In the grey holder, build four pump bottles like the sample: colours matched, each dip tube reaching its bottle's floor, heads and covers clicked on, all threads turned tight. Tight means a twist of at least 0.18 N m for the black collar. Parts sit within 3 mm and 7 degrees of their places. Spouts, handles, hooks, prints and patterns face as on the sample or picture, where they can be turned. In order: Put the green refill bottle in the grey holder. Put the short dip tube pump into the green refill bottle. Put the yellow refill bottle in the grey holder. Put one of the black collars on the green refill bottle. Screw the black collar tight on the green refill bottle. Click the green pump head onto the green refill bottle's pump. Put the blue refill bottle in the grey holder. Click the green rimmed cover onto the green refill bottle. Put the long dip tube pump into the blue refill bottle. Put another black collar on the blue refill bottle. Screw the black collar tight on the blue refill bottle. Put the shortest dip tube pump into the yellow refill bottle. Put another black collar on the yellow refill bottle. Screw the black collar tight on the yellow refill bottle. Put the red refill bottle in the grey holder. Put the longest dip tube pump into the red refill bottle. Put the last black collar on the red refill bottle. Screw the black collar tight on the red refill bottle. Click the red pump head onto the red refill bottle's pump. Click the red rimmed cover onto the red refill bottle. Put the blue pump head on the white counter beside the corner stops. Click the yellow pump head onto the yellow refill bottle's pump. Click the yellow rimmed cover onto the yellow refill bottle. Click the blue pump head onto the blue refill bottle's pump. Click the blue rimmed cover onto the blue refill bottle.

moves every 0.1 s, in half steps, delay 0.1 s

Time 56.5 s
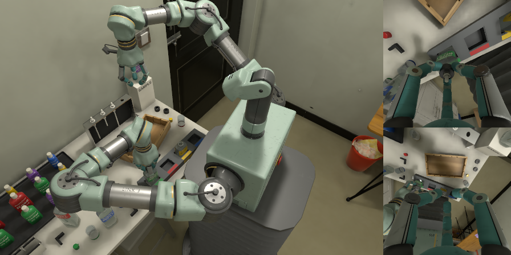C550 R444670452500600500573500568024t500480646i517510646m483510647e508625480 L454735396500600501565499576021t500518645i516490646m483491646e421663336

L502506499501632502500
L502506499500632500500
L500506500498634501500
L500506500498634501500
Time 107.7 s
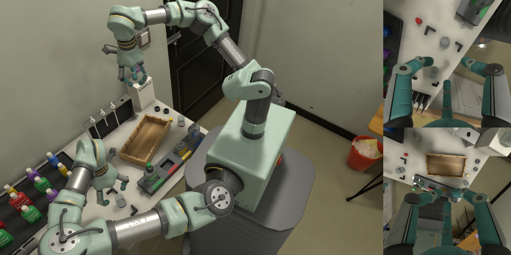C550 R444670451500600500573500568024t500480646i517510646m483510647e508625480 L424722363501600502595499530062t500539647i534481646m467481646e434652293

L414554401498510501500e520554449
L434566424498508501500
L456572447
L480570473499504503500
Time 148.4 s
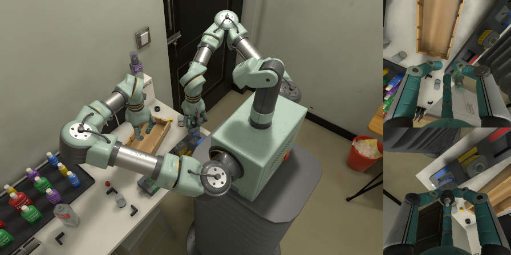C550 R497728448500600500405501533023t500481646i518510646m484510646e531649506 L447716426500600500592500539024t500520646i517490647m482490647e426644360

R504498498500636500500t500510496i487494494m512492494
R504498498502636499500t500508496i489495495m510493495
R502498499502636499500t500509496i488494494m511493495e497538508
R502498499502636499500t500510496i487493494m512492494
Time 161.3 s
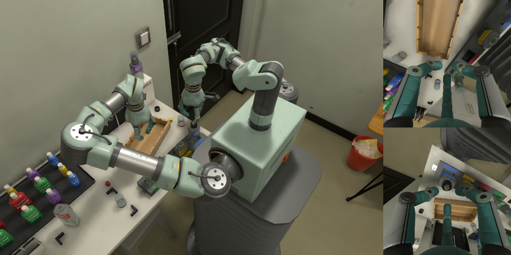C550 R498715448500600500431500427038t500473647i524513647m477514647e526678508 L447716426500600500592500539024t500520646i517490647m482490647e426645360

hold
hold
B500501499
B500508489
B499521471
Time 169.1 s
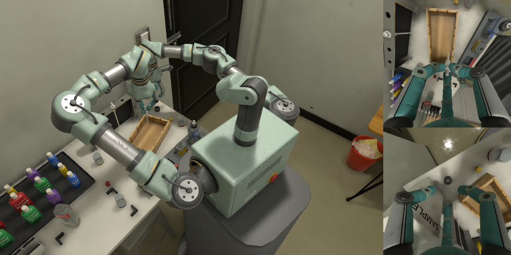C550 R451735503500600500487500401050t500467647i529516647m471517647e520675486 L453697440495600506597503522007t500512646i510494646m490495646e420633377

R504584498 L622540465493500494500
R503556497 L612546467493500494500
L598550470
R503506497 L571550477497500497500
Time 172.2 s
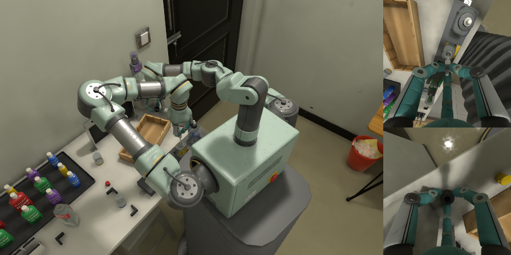C550 R450759502500600500487500401027t500480647i518510647m479512647e518690484 L483721431496600500597504522007t500512646i510494646m490495646e428642397

Rt500501499i499499499m504498500 L504552498
Rt500504498i495497497m503498498 L504550498
Rt500509496i489493494m509494495 L501544497
Rt500513494i483490491m514492492 L501538497
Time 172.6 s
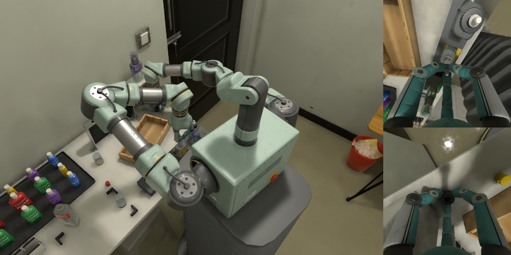C550 R450759502500600500487500401024t500482647i517510647m481511647e518690484 L484730431496600500597504522007t500512646i510494646m490495646e427647400

Rt500511496i487492494m511494495 L501532497
L502524499
L501518497
hold
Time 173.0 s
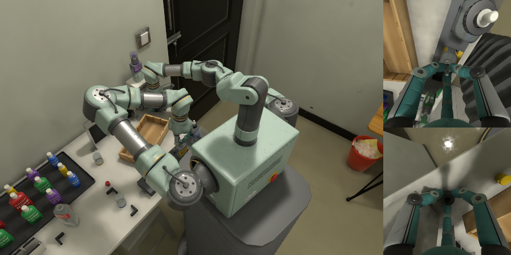C550 R450759502500600500487500401022t500483647i516510647m482511646e519690484 L484736431496600500598504522007t500512646i510494646m490495646e427652402

hold
L501502497
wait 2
R501472497 L501500497t500494497i491505495m508504496
R501444497 L501492497t500500501i499500500m501500500
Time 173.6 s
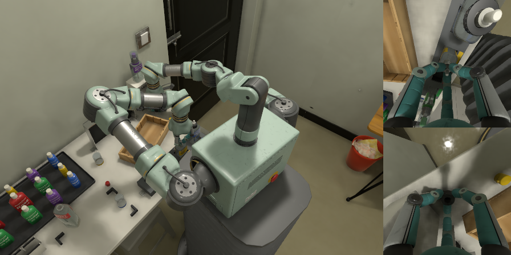C550 R450759502500600500487500401022t500483647i516510647m482511646e518690484 L484736431496600501598504522008t500512646i510495646m490495646e427653403

R502404499e500454504 L501472497t500502500i501499500m499499500
R504384498e502440504 L501446497t500503500i502499500m498499500
R505376496 L495426493t500503499i503498499m497498499
R506384493500494500500 L483420485t500505500i506497500m494497500
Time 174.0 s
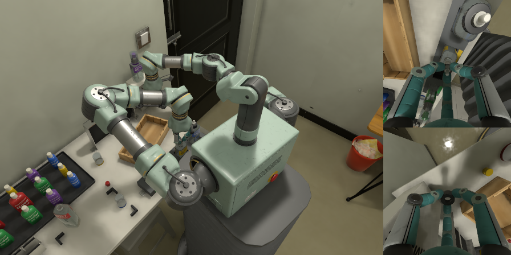C550 R450743502500600500487500401022t500483647i517510647m482511646e519683486 L483731431496600500597504522013t500515646i512493647m488493646e427650401

R511406478499472498500 L454426467t500503500i505497500m495497500
R517428463499442498500 L425436451499500498500t500502501
R527448445500414500500 L400450435
R532460435500394500500 L390460429498500496500t500501500
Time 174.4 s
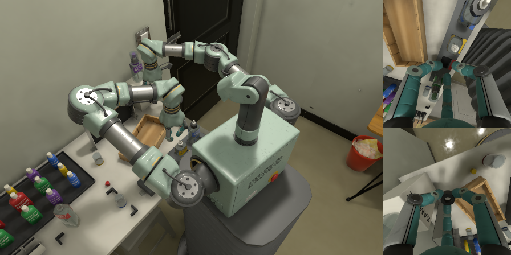C550 R452727498500600500508500400022t500483647i517510647m482511646e521671487 L475719426496600501598503522023t500519646i517490646m483491646e422641390

R534468432500386500500 L387470426498500496500t500501500
R535476433500382500500t500511494i485491492m512492494 L390478427498500496500
R532480437500382500500t500512494i483490491m513491494 L390488429
R531484439497382499500t500514493i482489490m515490493 L396496433499500498500
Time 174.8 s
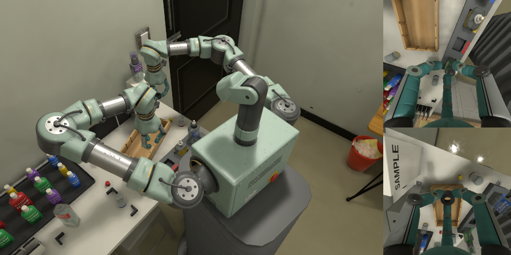C550 R456723488500600501563501422022t500483647i516510647m482511646e528665491 L457714414499600500598501522024t500520646i517490646m483490646e411641364

R528484443499382498500 L417506446
R530486447499382498500 L440514460499500498500
R528486447498380501500e512484502 L469514478
R531490448498382501500e509486501
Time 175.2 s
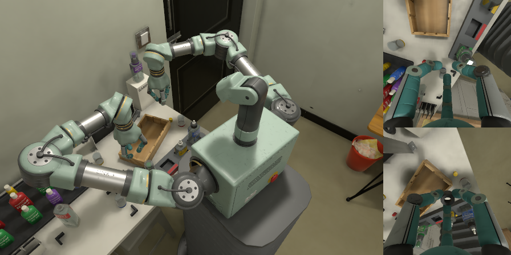C550 R462720477500600501600500492022t500483647i516510647m481511646e531660491 L440715404501600500598499522024t500520647i517490646m483490646e406645344

R529490449498382501500e506488500 L502500499
R529490451500382500500
R529490449500382500500
R528492447500380500500
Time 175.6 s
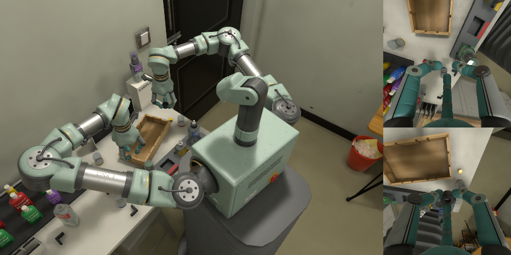C550 R466719468500600500580500560022t500483647i516510647m481511646e533657492 L439716403501600500598499522024t500520647i517490646m483490646e406647342

R527492445498380501500
R528492447500382500500
R529494449500382500500
R530496447500382500500
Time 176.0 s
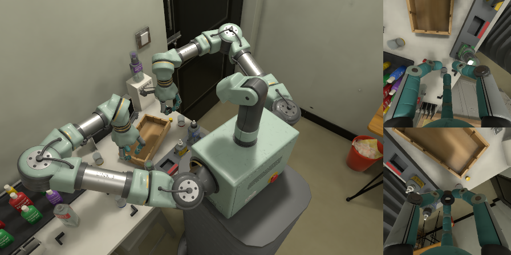C550 R471718458500600500520500598022t500483647i516510647m481511646e533653491 L439716403501600500598499522024t500520647i517490646m483490646e406646342

R529496445499382498500m516491492
R530498442499382498500
R531500439499382498500
R533502439498380501500
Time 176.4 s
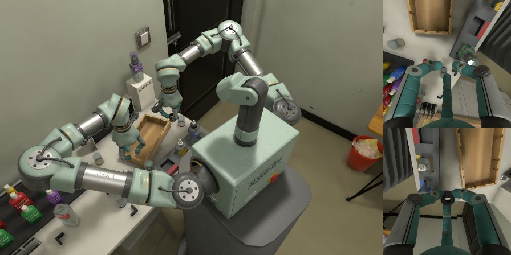C550 R475717449500600500450500587022t500483647i516510647m481511646e532649489 L439716403501600500598499522024t500520647i517490646m483490646e406646342

R535506433498382501500
R536512431498384501500
R536522435500396500500e473510487
R531534444500412500500
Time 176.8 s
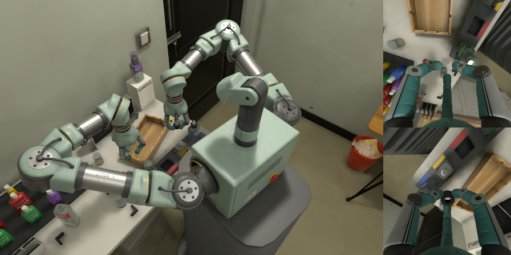C550 R481719437500600500405500532022t500483647i516510647m482511646e530647487 L439716403501600500598499522024t500520647i517490646m483490646e406646342

R520540464500440500500
R512540482499468498500t500509496i488491494m511494495
R505526496
hold
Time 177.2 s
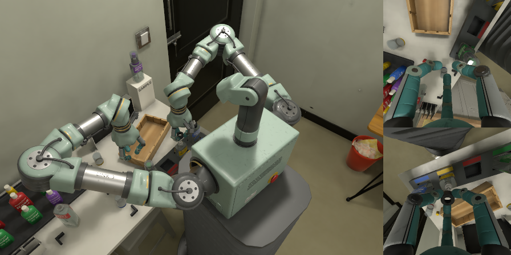C550 R484726431500600500400500498022t500483647i516510647m482511646e526651485 L439716403501600500598499522024t500520647i517490646m483490646e406647342

hold
hold
hold
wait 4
R503498503 L503496503
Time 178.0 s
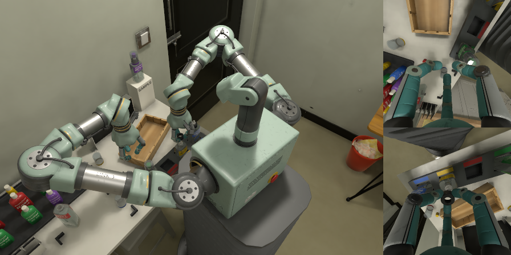C550 R484727431501600500400501498022t500483647i517509647m482511646e525652485 L439716403501600500598499522024t500520647i517490646m483490646e406646342

hold
hold
hold
hold
hold
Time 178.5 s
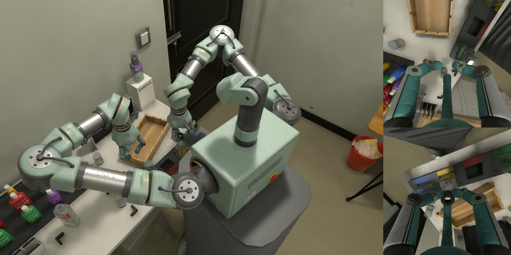C550 R484727431501600500400501498022t500483647i517509647m482511646e525652485 L439716404501600500598499522024t500520647i517490646m483490646e406646342

hold
R504498500
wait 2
R503502497498500501500
R501504493496498500500
R500508494496490500500
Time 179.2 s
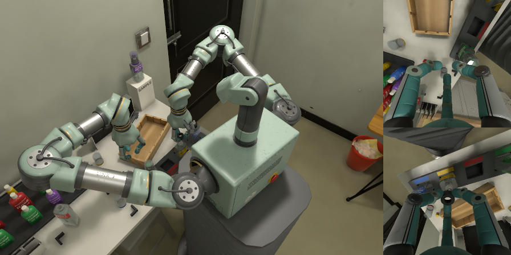C550 R484727432501600500400501498022t500483647i517509647m482511646e525652486 L439716404501600500598499522024t500520647i517490646m483490646e406646342

R501510497497482499500
R504524498498476501500i487492493m510492495
R504536500500476500500
R504538498500474500500
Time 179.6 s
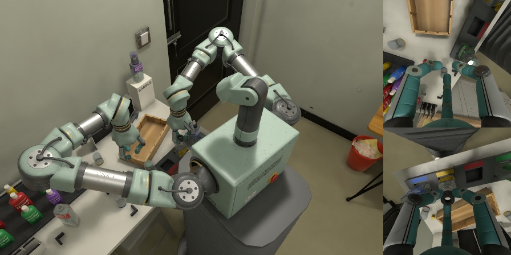C550 R484730431501600498401501489022t500483647i517510647m482511646e525654486 L439716404501600500598499522024t500520647i517490646m483490646e406646342

R503530501500474500500
R502522499500474500500
R503518501501476502500
hold
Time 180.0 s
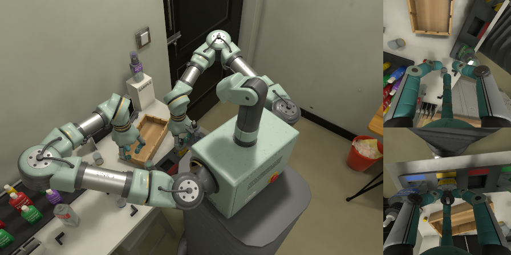C550 R484736431502600498403501474022t500483647i516510647m481510646e523657486 L439716404501600500598499522024t500520647i517490646m483490646e406646342

R504504500500492500500m511494495
Rt500510495i487491493m512494494
Rt500512494i486490492m514493493
Rt500513494i484489491m516492492
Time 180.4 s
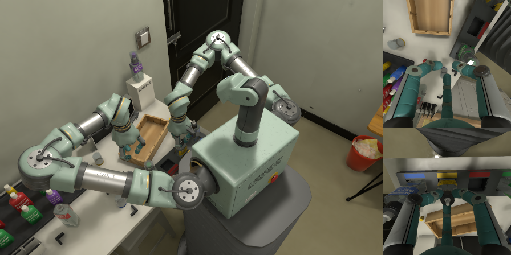C550 R484737431502600498406501467022t500483647i516510647m481510646e523657486 L439716403501600500598499522024t500520647i517490646m483490646e406646342

R504500498500504500500i483489490
R504500498500524500500
R504500498500550500500
R504500498500586500500
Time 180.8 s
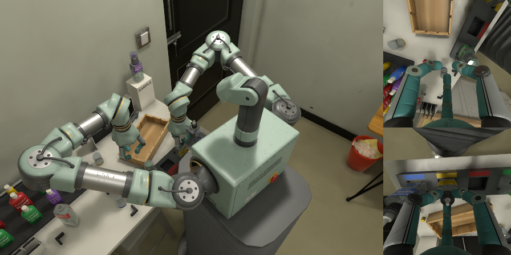C550 R484737431502600498404501473022t500483646i516509647m482511646e523657486 L439716404501600500598499522024t500520647i517490646m483490646e406646342

R504500498500612500500
R501502497500628500500
R501502497498634501500e505542511
R501500497498636501500
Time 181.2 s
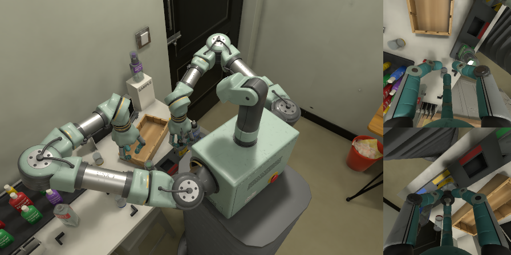C550 R483737431500600498407501537022t500483646i516509647m482511646e523661487 L439716403501600500598499522024t500520647i517490646m483490646e406646342

R504500498500636500500e505550513
R502502499500636500500
R502502499500636500500
R502500499500636500500
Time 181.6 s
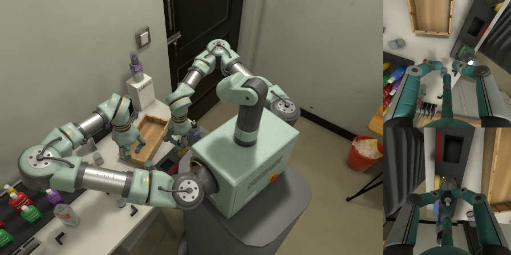C550 R483737431498600498463501593022t500483646i516509647m482511646e524669489 L439716404501600500598499522024t500520647i517490646m483490646e406646342

R502500499500636500500m515490492
R502500499500636500500
R502502499500636500500e497548499 Le500502506
R503502501500636500500
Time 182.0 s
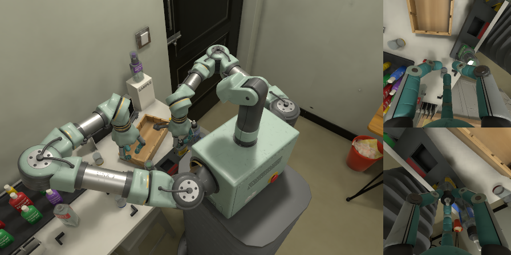C550 R483737431497600500542501591022t500483646i516509647m482511646e523675489 L439716403501600500598499522024t500520647i517490646m483490646e406646342

R503502501500636500500
R504500500500636500500i482491491m514489493
R504500500500636500500e498554496
R504500500500636500500
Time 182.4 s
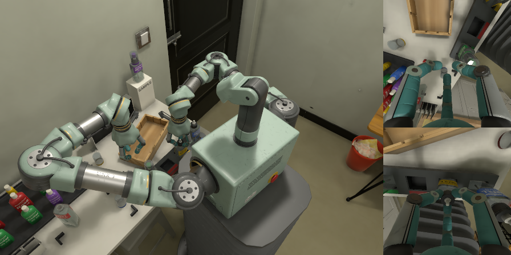C550 R483738431498600502595502532022t500483646i516509647m482511646e523682488 L439716404501600500598499522024t500520647i517490646m483490646e406646342

R504502500500638500500
R504502500500638500500
R504502500500636500500e500532496
R506502500500636500500e501518497
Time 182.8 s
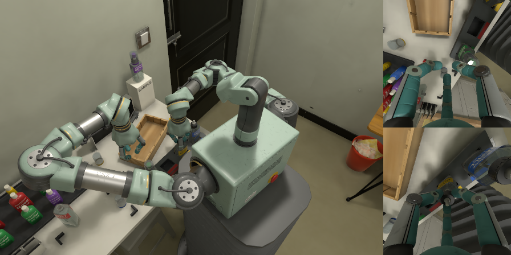C550 R483738432500600503588502453022t500483646i516509647m482510646e522691487 L439716404501600500598499522024t500520647i517490646m483490646e406646342

R506500498500636500500e503506503
R506500498498636501500e502504499
R506502498498636501500e504510500
R506502498500636500500e504514500
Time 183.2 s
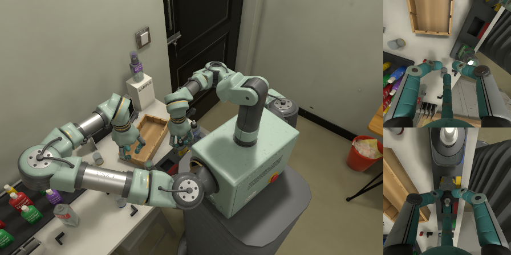C550 R483738431501600502526501404022t500483647i516509647m482510646e522693486 L439716404501600500598499522024t500520647i517490646m483490646e406646342

R506502498500636500500e504514500
R506502498499636498500
R504500498498628501500
R504500498498592501500
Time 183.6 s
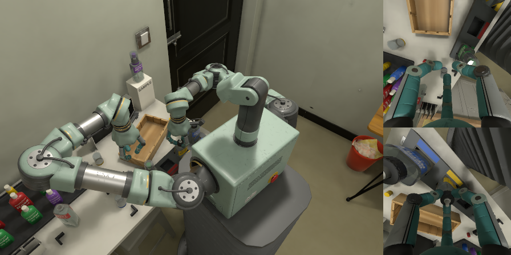C550 R484738431502600500448501414022t500483647i516509647m482510646e522695486 L439716403501600500598499522024t500520647i517490646m483490646e406647342

hold
hold
hold
hold
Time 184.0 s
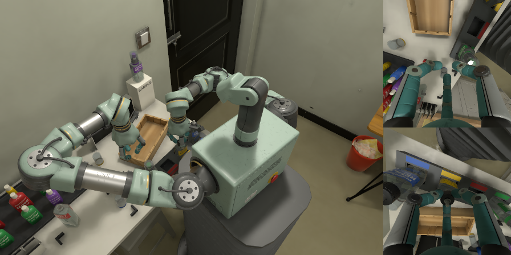C550 R484738431502600499426500433022t500483647i516509647m481510646e522699486 L439716403501600500598499522024t500520647i517490646m483490646e406646342

R504500498500496500500t500507497i491495496m508495496
R504500498500490500500t500501500i499500500m501500500
R502500499500476500500t500498500i501501500m499501500
R502500499501458502500t500497500i502501500m498501500
R502500499502424504500t500497500i503501500m497502500
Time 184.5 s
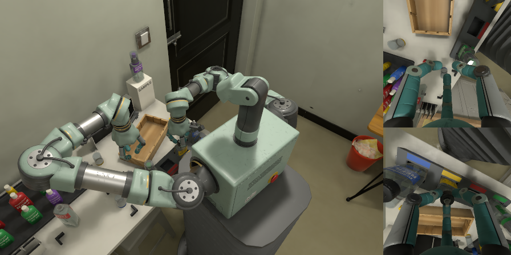C550 R484738431502600499430500429025t500481647i517510647m480510646e522698486 L439716404501600500598499522024t500520647i517490646m483490646e406646342

R502498499500394504500t500494500i505502500m496503500
R502498499499374503500
R502498499499368503500m500501500
R502498499501368502500
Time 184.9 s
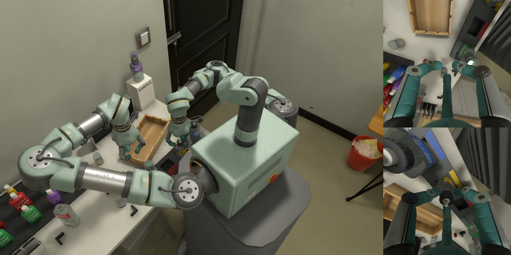C550 R483738431500600500488500401035t500475647i521512647m476513646e523692487 L439716403501600500598499522024t500520647i517490646m483490646e406646342

R504496498500368500500m502499500
R504496498500368500500
R504498498500366500500
R503498501501366502500
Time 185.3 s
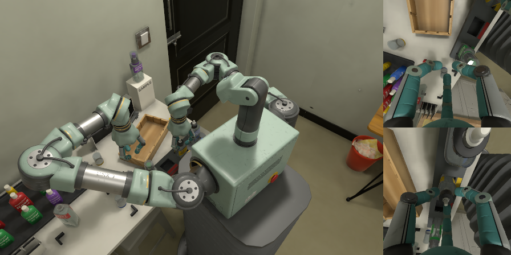C550 R483738431500600500563500423035t500474647i522513647m478513646e523683488 L439716404501600500598499522024t500520647i517490646m483490646e406646342

R503498501501366502500
R503496501500366500500
R504496498500366500500e503464501
R504498498500366500500
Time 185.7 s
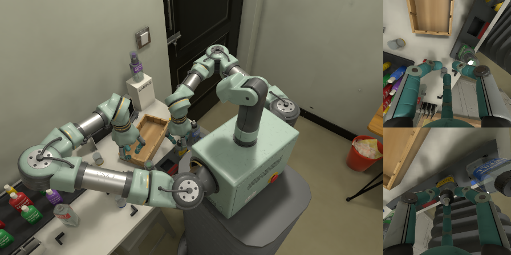C550 R483738431500600500600500493035t500474647i522513647m478513646e523675489 L439716404501600500598499522024t500520647i517490646m483490646e406646342

R504498498500366500500
R502498499500366500500
R502496499500368500500
R503498501501368502500
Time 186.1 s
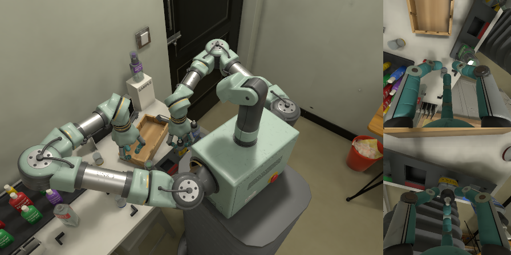C550 R483738431500600500573500568035t500474647i522513647m478513646e523668488 L439716404501600500598499522024t500520647i517490646m483490646e406646342

R503498501501366502500
R504498500500366500500
R504498500500366500500
R504496498500366500500
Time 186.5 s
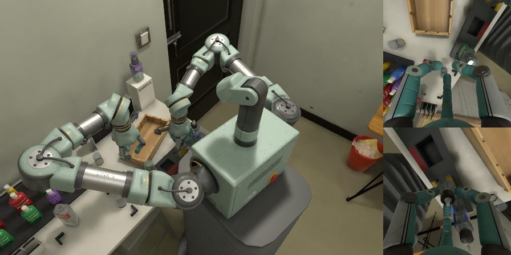C550 R483738431500600500501500600035t500474647i522513647m478513646e522661486 L439716404501600500598499522024t500520647i517490646m483490646e406646342

R504498498500366500500
R502498499500366500500
R503498501500366500500
R503498501500366500500
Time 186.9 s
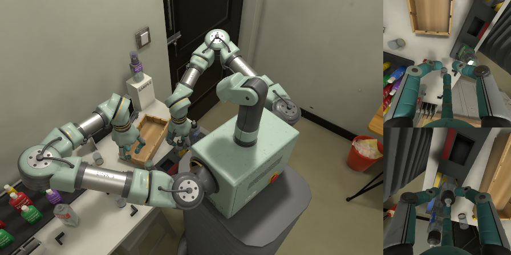C550 R483738431500600500428500569035t500474647i522513647m478513646e522655484 L439716403501600500598499522024t500520647i517490646m483490646e406646342

R504496500500366500500
R504498498500366500500
R502498499500374500500
R502498499500412500500
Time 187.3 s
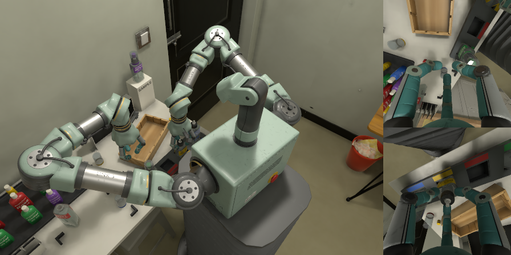C550 R483738431500600500400500495035t500474647i522513647m478513646e522650482 L439716404501600500598499522024t500520647i517490646m483490646e406646342

hold
R504498498500488500500
R504498500
hold
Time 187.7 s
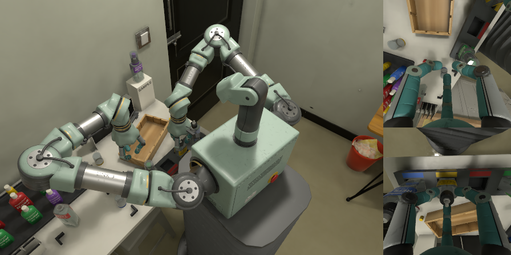C550 R483738431500600500406500467035t500474647i522513647m478513646e521648481 L439716404501600500598499522024t500520647i517490646m483490646e406646342

Rt500505499i495498499m503498500
R504498498501504502500t500506499i495497499m504498500
R502498499501510502500t500506500i495497500m504498500
R502498499500516500500t500504500i496497500m504498500
R502498499500526500500t500504500i499499500m501500500
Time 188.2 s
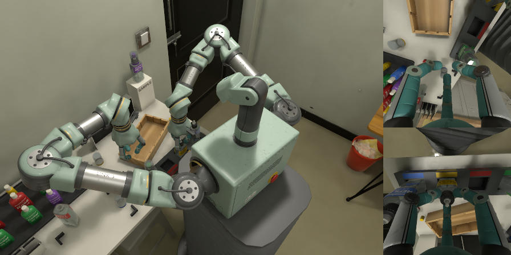C550 R483738431500600500405500468027t500479646i518511646m481511646e521648481 L439716404501600500598499522024t500520647i517490646m483490646e406646342

R504498498500558500500t500504498i494497497m506497497
R504498498500592500500t500508496i488494494m512493494
R504498500500616500500t500512494i483491491m516489491
R503498501498624501500
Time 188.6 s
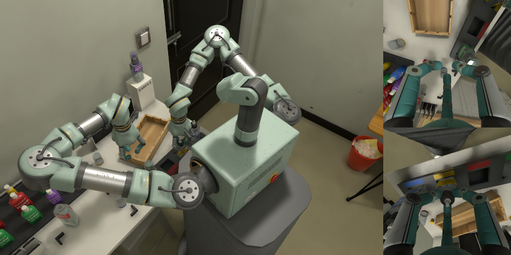C550 R483738431500600500400500499023t500481646i517509646m483511646e521650482 L439716404501600500598499522024t500520647i517490646m483490646e406646342

R503498501500628500500e504534516
R504498498500628500500
R504498498500628500500i484493491
R504498498500626500500
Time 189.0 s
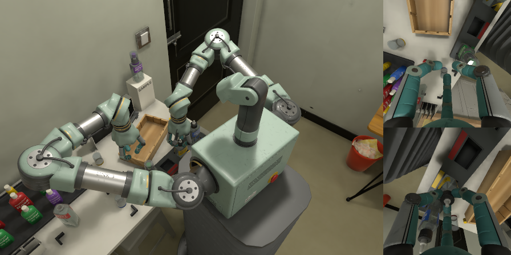C550 R483738431500600500427500568022t500482646i517509646m483510646e522655484 L439716404501600500598499522024t500520647i517490646m483490646e406646342

R504498498500626500500
R504498498500626500500
R504498500500628500500
R504498500500628500500
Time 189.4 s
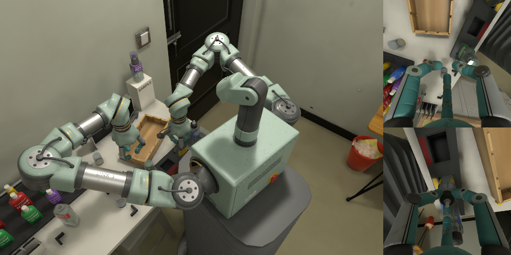C550 R483738431500600500495500600022t500482646i516509646m483510646e522660486 L439716404501600500598499522024t500520647i517490646m483490646e406646342

R503498501500628500500
R504498498500626500500
R502498499500626500500
R504498498500626500500e500548504
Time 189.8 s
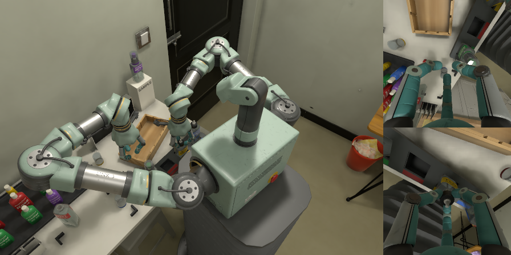C550 R483738431500600500559500581022t500482646i516509646m483510646e523666488 L439716404501600500598499522024t500520647i517490646m483490646e406646342

R504498498500628500500
R504500498500628500500
R504500498500628500500
R504500498500626500500
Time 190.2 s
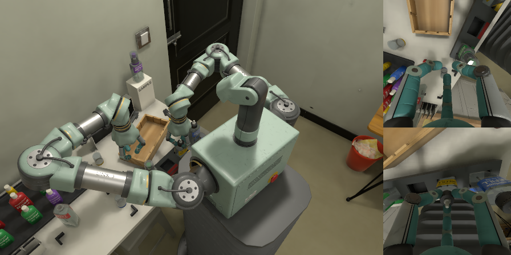C550 R483738431499600499600501507022t500482646i516509646m483510646e523674489 L439716404501600500598499522024t500520647i517490646m483490646e406646342

R504498498500626500500
R504498498500626500500
R504498498500626500500
R504498498500628500500
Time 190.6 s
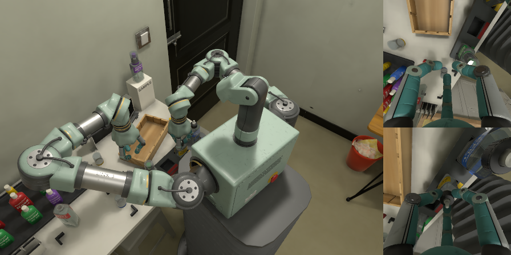C550 R483739431499600500577500436022t500482646i516509646m483510646e523681489 L439716404501600500598499522024t500520647i517490646m483490646e406646342

R502498499500628500500
R502498499500628500500
R502498499498626501500i485494492m514490492
R504498498498626501500
